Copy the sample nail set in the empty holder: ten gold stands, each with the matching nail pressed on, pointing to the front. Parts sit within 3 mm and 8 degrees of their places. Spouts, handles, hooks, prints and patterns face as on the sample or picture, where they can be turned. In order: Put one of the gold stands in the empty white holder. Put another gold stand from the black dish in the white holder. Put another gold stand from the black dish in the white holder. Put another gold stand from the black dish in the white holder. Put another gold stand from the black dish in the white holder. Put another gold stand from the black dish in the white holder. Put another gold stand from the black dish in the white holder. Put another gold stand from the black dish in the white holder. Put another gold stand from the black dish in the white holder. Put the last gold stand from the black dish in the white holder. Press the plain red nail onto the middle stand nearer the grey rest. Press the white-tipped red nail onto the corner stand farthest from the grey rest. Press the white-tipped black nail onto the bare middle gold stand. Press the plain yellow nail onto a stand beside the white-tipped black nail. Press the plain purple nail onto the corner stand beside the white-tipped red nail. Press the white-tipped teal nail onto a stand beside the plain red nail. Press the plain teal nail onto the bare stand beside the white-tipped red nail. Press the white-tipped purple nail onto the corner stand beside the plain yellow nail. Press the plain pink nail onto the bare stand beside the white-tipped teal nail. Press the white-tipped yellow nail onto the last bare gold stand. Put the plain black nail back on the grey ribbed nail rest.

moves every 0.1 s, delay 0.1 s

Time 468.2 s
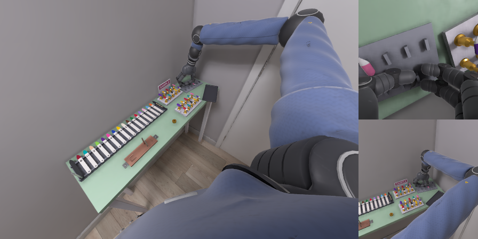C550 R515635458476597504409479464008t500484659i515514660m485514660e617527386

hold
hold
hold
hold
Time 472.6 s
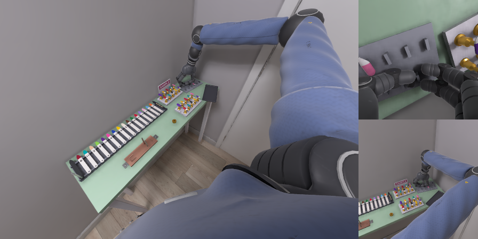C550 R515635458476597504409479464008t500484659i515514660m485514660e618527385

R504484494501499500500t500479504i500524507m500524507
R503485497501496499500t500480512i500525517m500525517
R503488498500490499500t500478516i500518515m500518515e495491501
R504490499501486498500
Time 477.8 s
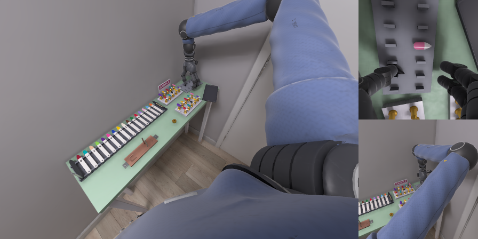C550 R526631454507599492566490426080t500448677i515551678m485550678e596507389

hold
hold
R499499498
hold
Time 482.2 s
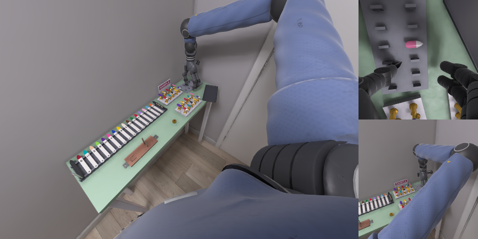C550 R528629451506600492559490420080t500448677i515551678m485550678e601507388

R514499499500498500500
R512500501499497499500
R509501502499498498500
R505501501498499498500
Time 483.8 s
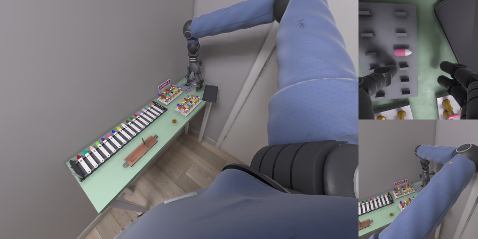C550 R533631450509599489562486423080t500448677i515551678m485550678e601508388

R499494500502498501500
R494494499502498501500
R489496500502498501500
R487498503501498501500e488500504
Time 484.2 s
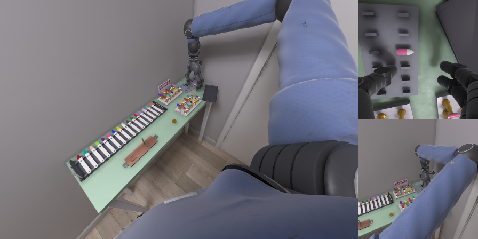C550 R532629450507599492564489424080t500448677i515551678m485550678e601507388

R487498506500497501500
R489499507
R493500506501498500500
R496500503
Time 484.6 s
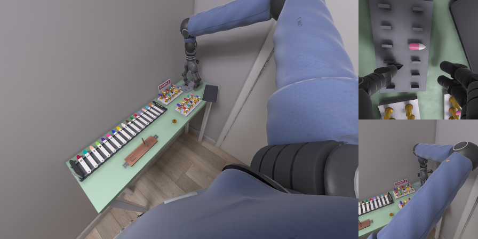C550 R527630454507599492567490427080t500448677i515551678m485550678e596506389

hold
R500498499500500500500
hold
R500498499500499500500
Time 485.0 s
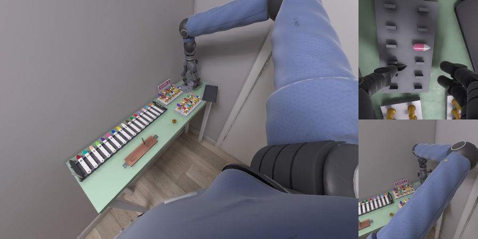C550 R526629454507599493567490427080t500448677i515551678m485550678e596506389

R501500501500492500500
R502501503500485500500
R502501503500484500500
R503501502501487500500
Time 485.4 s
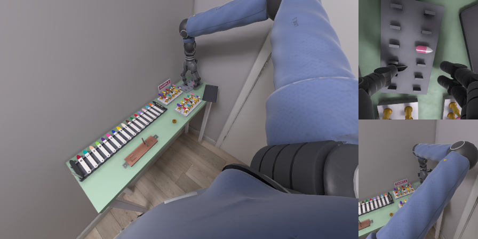C550 R527630456508599493578490438080t500448677i515551678m485550678e595506389

R503500500501492500500
R503499497
R502498496500502500500
R501498495500504500500
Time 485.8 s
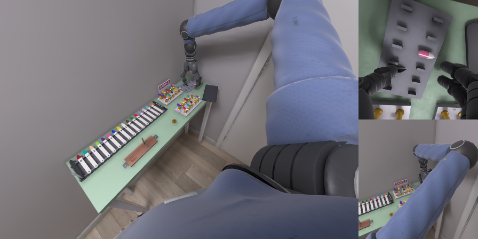C550 R529631456508600494583490445080t500448677i515551678m485550678e596506389

R501498495500505500500
R502498495500505500500
R502498495500505500500
R501498494500505500500
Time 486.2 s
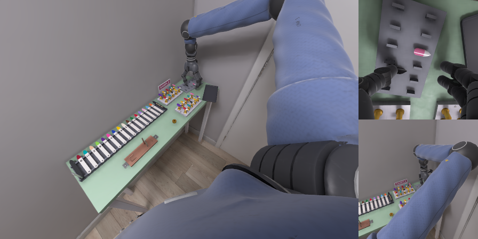C550 R530631454508600494579490440080t500448677i515551678m485550678e598506388

R502499494500506499500
R502499494500506499500
R502499495500506500500e502502500
R502498495500505500500
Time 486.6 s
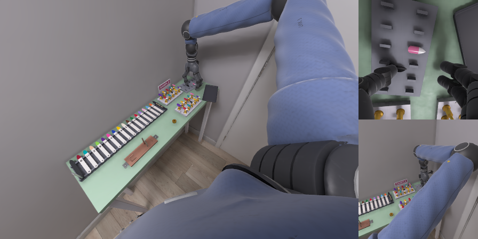C550 R530631452508599493573490433080t500448677i515551678m485550678e600506388

R502498495500504500500
R501498495500504500500
hold
hold
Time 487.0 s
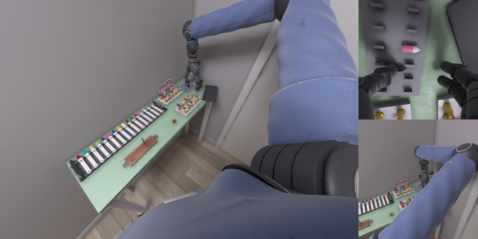C550 R531631451507599493569490428080t500448677i515551678m485550678e601507387

hold
hold
hold
hold
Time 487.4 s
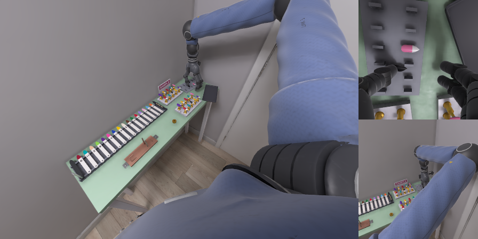C550 R531631451507599493569490428080t500448677i515551678m485550678e601507387

R500498496500506500500
R499498494500511500500
R500499494500511500500
R500499494500508500500
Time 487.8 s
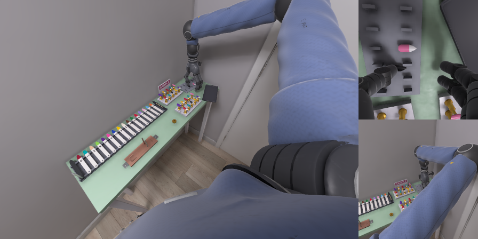C550 R531631449506599492560490420080t500448677i515551678m485550678e603508387

R501498494500505500500
R502498495500503500500
R503498495
R502499495
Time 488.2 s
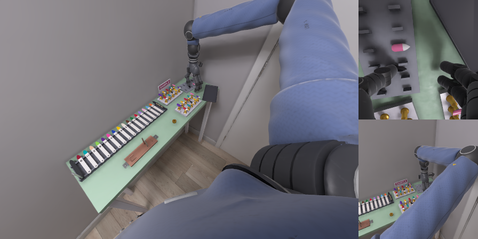C550 R532631447506599492555490417080t500448677i515551678m485550678e605508387

R502499494500498500500
R502498494500496500500
R503498496500494500500
R504498497500492500500
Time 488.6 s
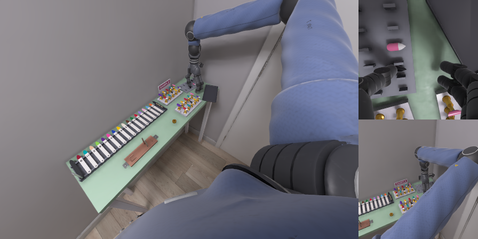C550 R533631446506600492559490420080t500448677i515551678m485550678e607508386

R505498497500491500500
R506498498500491500500
R506498498500491500500e499496499
R505499498500490500500e499496499
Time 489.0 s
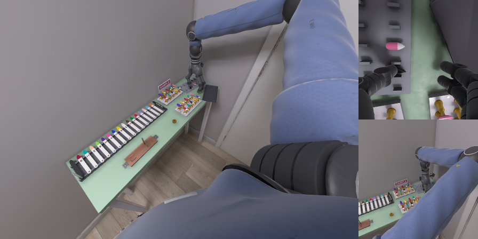C550 R536631445507599493569490428080t500448677i515551678m485550678e608507385

R505498499500490500500
R506498499500489499500
R506498499501489499500
R505498499501489500500
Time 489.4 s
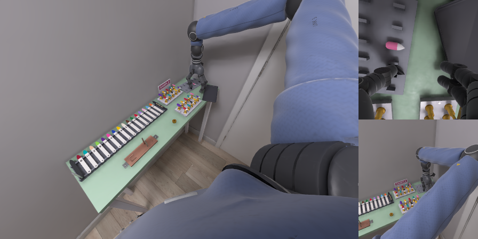C550 R538631445508599494580490441080t500448677i515551678m485550678e609505384

R505499499500490500500
R505499499500491500500
R504498499500492500500
R503498499500493500500
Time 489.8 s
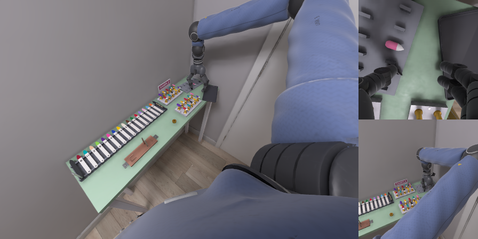C550 R541631446509600495588490453080t500448677i515551678m485550678e611504383

R502498499
hold
hold
hold
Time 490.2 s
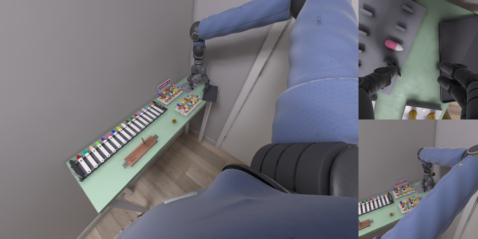C550 R541631446509600496590490457080t500448677i515551678m485550678e611504383

R501498501500492499500
R503497504500485498500
R504497503499486497500
R504497501499492497500
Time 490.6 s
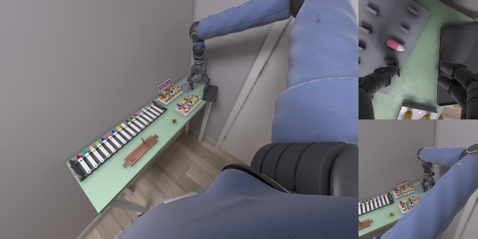C550 R542631447511599497595488470080t500448677i515551678m485550678e608503383

R503497498500501498500
R502497494500509498500
R500497492499513498500
R499497492499515498500e493503504
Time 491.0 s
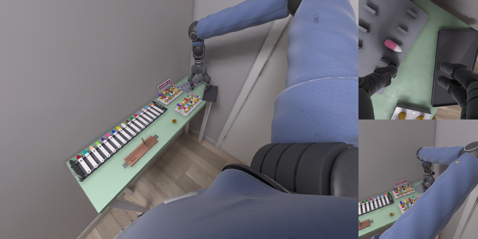C550 R544630446514599495593485466080t500448677i515551678m485550678e608503384

R498498492499516499500e496503503
R498498493500515499500
R499498495500509500500
hold
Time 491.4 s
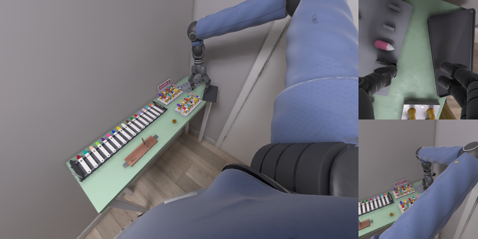C550 R544630443515599491583483447080t500448677i515551678m485550678e608504384

hold
hold
R499499496500505500500
R498499494500511500500
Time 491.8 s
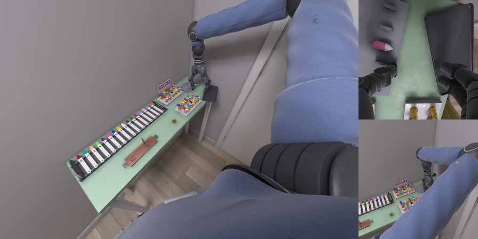C550 R543630443514599490581483444080t500448677i515551678m485550678e608504384

R498498493500513500500
R499498494500511500500
R499498495500508500500
R499499495500505500500
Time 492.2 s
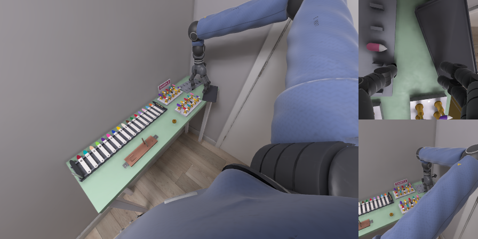C550 R543630441512599488571483432080t500448677i515551678m485550678e610506384

R500499496500503500500
R501498497
R501498497
R501498498
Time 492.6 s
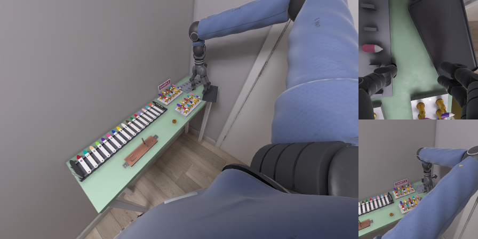C550 R543630439511599488568483429080t500448677i515551678m485550678e611506383

hold
R500497499
R498495499502499501500
R496492500503498502500
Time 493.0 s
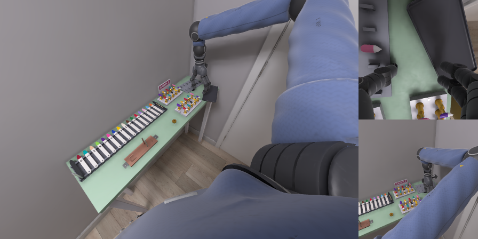C550 R543630439511599488569484429080t500448677i515551678m485550678e612506383

R494491501504497504500
R492492503505496505500
R490494504505494505500
R490496503504494505500
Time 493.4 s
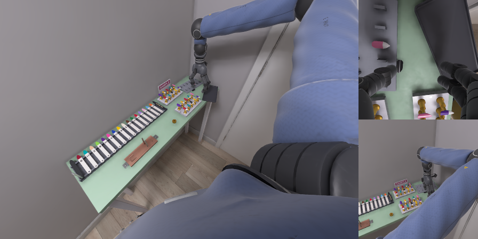C550 R540627441506600495573492432080t500448677i515551678m485550678e616506381

R494497501
R498498500501499501500
R499498499
hold
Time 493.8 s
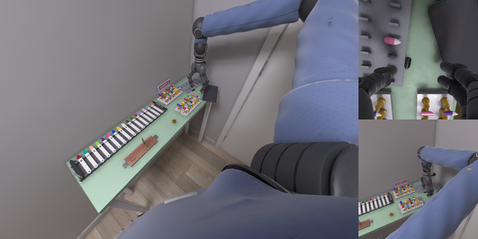C550 R538627442502600498576497436080t500448677i515551678m485550678e618506380

hold
hold
R498498499500499501500t500508494i500492494m500491493
R496498499501498502500t500512488i500488489m500488487e500500500
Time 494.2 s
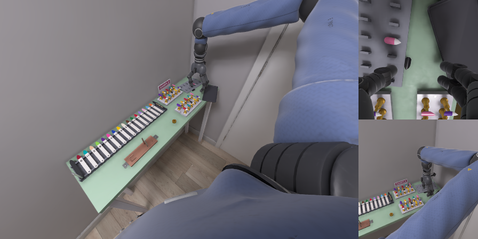C550 R538627442502600498577497436076t500450676i515549677m485548676e618506380

R494498500501497503500t500512486i500488486m500486484
R492498500501496504500t500511490i500496497m500498498
R491499500501495505500t500508499i500497501m500498502
R491500500501495505500t500498501i500496494m500498496
